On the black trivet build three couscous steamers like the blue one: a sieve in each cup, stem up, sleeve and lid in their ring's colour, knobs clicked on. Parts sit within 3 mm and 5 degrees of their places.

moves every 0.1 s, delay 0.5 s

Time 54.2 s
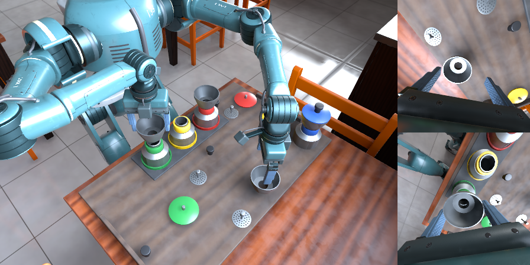C549 R466658384500600500600500501082e412598331 L544671360500600501498499600102e539607436

hold
hold
hold
hold
R500502500 L500507501
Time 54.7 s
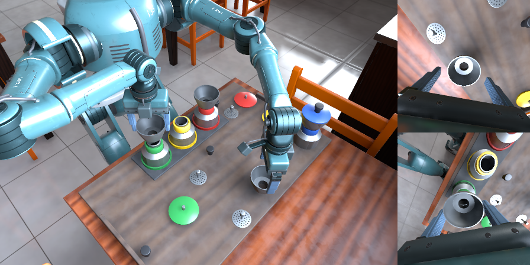C549 R466658385500600500600500501082e412598331 L546675357500600500498500600102e535611431

R500505500 L500514501
R500506500 L500517501
R500506500 L499515500
R500507500 L499511500
R500507500 L500507500
R500504500
hold
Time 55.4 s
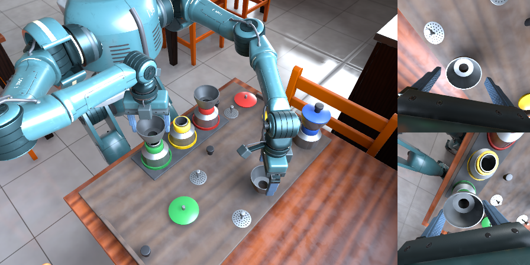C549 R466659384500600500600500501082e413598331 L546679357501600500498500600102e535613432

hold
R500504500 L500500500500499500460
R500507500 L500500500500499500460
R500506500e500498500 L500500500500500500460
R500504500e500498500 L500500500500500500460
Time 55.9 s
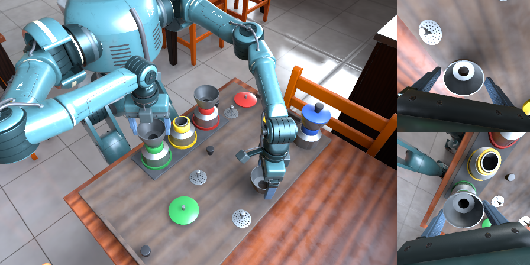C549 R466662384500600500600500501082e413600331 L546683357501600500498500600102e534616431

L501500500500500500460
L500500500500500500490
L500500500500500500490
L500500500500500500490
hold
hold
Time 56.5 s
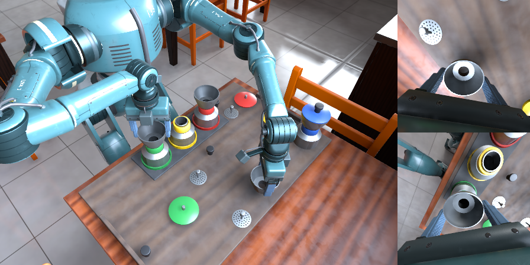C549 R466664384500600500600500501082e413601331 L546683357501600500497500600082e534616431

hold
R500500500500500500515
hold
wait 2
L499497500
L498490501
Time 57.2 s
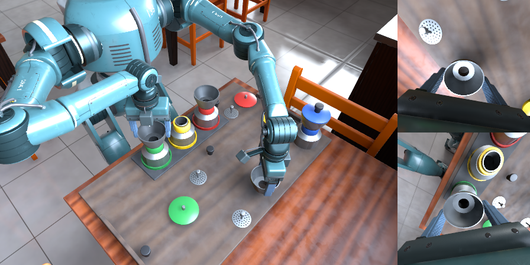C549 R466664384500600500600500501083e413601331 L546683357501600500497500600082e534616431

L494484505
L485483512
R500496500 L475482519e518480519
R500490500 L468480525e518477522
R499484498500501500460 L463480529e516478523
